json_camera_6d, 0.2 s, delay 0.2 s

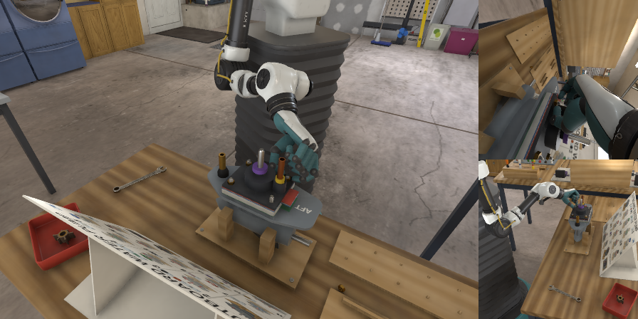R 96 44 544, -40 92 -6, 84 34 -43, 7, tips 17 31 106, 18 63 107, 6 43 72, -10 40 65, -21 39 58. Base. Camera 562, 1 -79 -61
{"arm": {"position": [0.096, 0.044, 0.544], "rotation": [0.371, 0.218, 0.903, 0.840, 0.336, -0.426], "gripper": 0.007, "thumb": [0.017, 0.031, 0.106], "index": [0.018, 0.063, 0.107], "middle": [0.006, 0.043, 0.072], "ring": [-0.010, 0.040, 0.065], "little": [-0.021, 0.039, 0.058]}, "base": [0.000, 0.000, 0.000]}

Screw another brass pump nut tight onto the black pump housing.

{"arm": {"position": [0.095, 0.045, 0.545], "rotation": [0.359, 0.212, 0.909, 0.852, 0.324, -0.412], "gripper": 0.001, "thumb": [0.018, 0.034, 0.106], "index": [0.018, 0.057, 0.108], "middle": [0.006, 0.043, 0.074], "ring": [-0.010, 0.040, 0.066], "little": [-0.021, 0.039, 0.059]}, "base": [0.000, 0.000, 0.000]}
